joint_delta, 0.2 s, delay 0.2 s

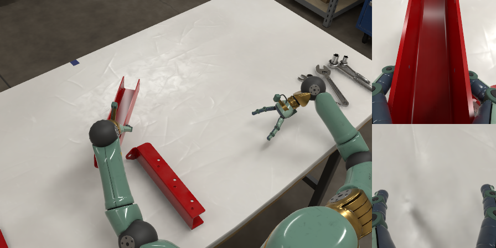R joints 45 59 0 98 107 -92 45, 436 -266 59, 28 74 -61, 93 -36 1, 83, tips 0 -50 96, 0 49 97. L joints 91 19 -37 58 -112 75 -116, 646 80 106, 54 -55 -64, -75 -65 -7, 42, tips 0 25 96, 0 -28 97. Torso joints 169. Camera -101 535 1043, 50 -47 -73, -64 -76 5

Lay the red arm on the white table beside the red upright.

R498500501501500500500500t500500500i500500500 L469483501424516434419485t500464481i500548468
